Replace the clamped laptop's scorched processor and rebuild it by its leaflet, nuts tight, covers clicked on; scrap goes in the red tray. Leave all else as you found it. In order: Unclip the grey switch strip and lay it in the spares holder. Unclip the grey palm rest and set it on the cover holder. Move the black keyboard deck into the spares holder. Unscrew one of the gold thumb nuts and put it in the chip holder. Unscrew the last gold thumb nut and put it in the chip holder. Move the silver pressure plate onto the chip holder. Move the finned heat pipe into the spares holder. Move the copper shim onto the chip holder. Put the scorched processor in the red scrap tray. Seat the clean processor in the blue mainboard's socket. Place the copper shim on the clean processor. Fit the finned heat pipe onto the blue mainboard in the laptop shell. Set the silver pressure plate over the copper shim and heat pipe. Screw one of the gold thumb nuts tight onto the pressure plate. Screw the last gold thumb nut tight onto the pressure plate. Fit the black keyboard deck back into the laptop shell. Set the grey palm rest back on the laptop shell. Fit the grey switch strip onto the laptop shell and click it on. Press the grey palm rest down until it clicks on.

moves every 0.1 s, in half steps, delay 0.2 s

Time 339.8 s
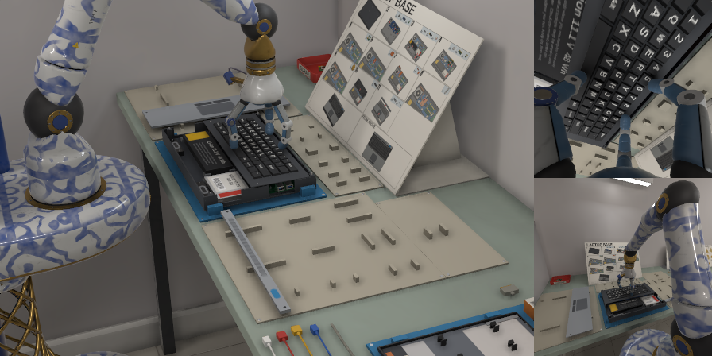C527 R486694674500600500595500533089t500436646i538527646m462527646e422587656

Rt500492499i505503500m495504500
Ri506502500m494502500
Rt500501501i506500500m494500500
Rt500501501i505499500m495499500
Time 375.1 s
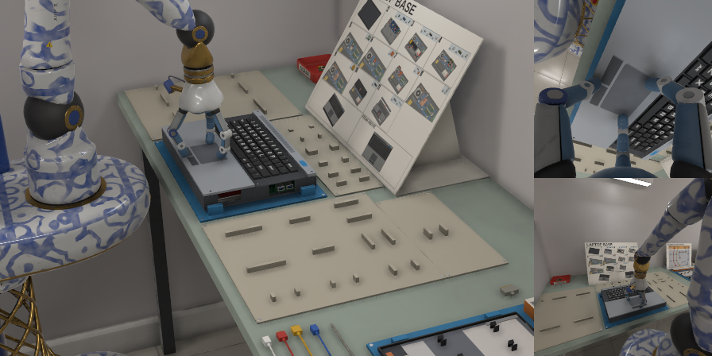C527 R456694663501600500595499533070t500457646i537521645m462522645e397579645

R501522498t500499500i500500501
R500522500
hold
Rm501500501
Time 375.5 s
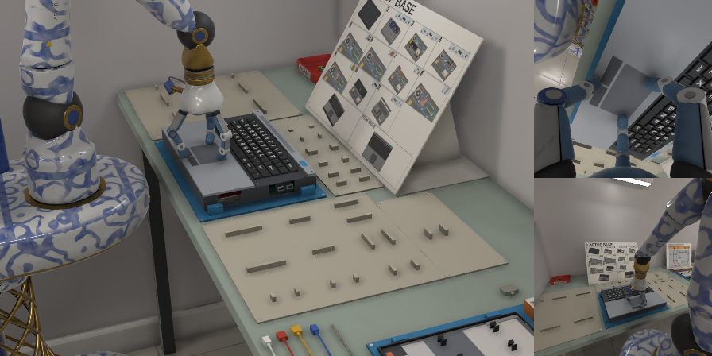C527 R456694663500600501595500533071t500457645i538521644m462521645e398579646

Ri499500502
Rt500500501m501501502
Ri499501503
R500512500t500495502i504503504m496504503
R500498500t500487502i510507504m490507503
R501482498t500479501i518512502m483512501
R503466499t500481500i526516500m480513499
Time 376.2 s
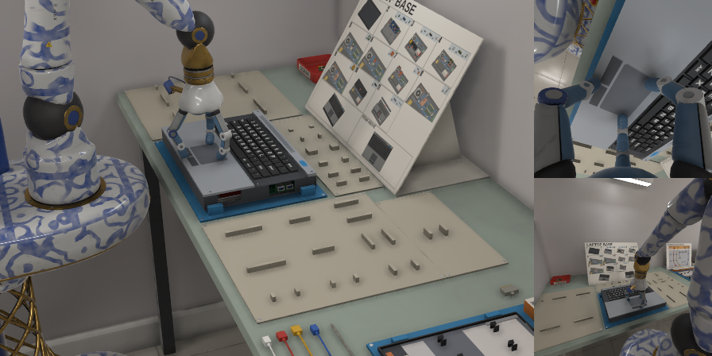C527 R456694663500600501595499533072t500454646i537521646m462522646e397579645

R504456496t500485499i518510498m485509498
R507458495t500493499i508504498m492504499
R510460494t500497500i500500499m497500500
R510462494
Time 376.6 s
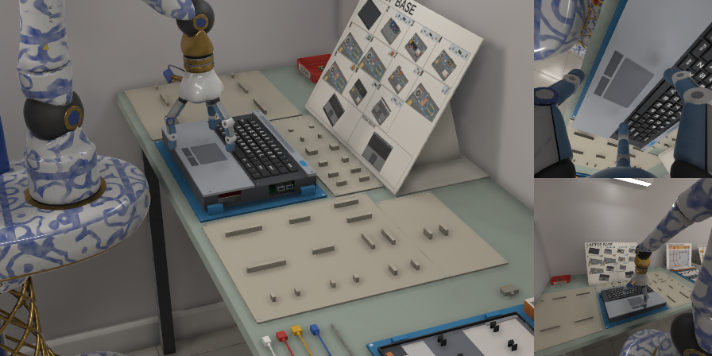C527 R456687662500600500594500533124t500431647i562536647m441535647e394579641

R509462491i499499500
R509460491
R508460493
R510462494e496500482
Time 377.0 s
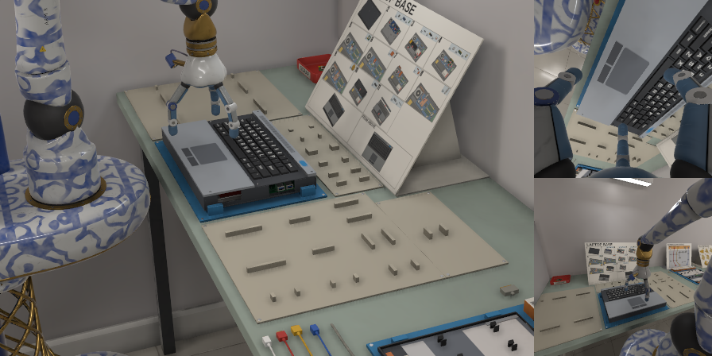C527 R458678661500600500594500533125t500430647i561535647m439535647e391579637

R510466494
R508470493
R506478496500502500500
R503490499
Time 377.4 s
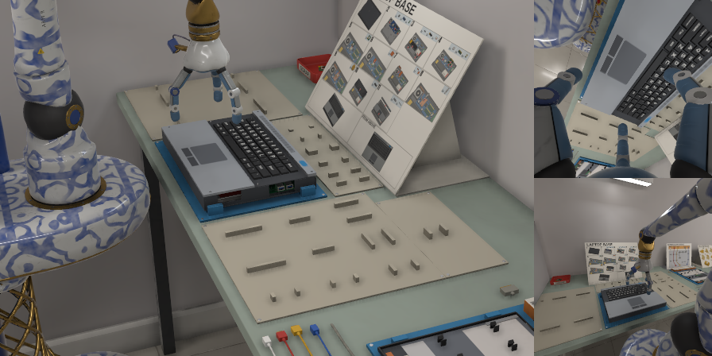C527 R460670659500600500594500533125t500430647i561535647m439535647e390579633

hold
hold
hold
hold
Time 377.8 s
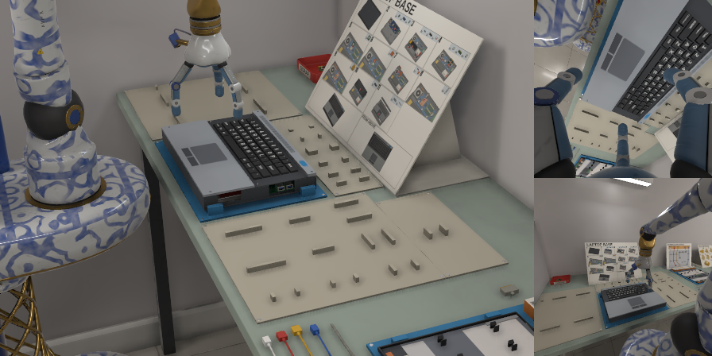C527 R461668659500600500595500532125t500430647i561535647m439535647e389579633

hold
hold
hold
hold
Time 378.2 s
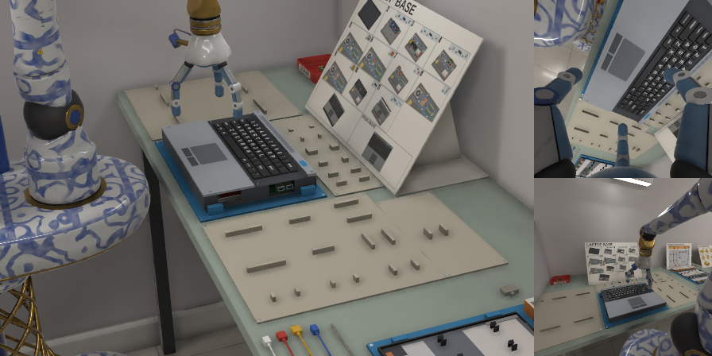C527 R461668659500600500595500532125t500430647i561535647m439535647e389579633

hold
hold
hold
hold
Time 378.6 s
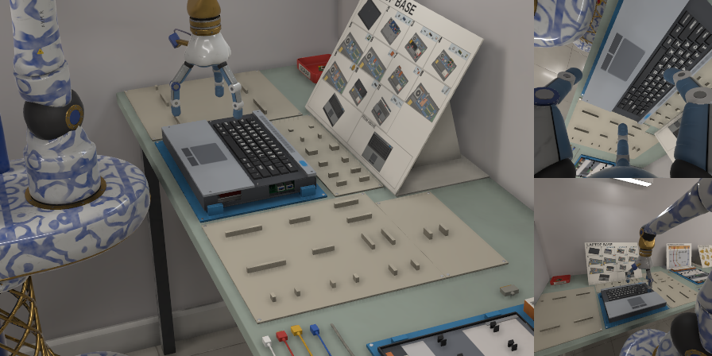C527 R461668659500600500595500532125t500430647i561535647m439535647e389579633

done
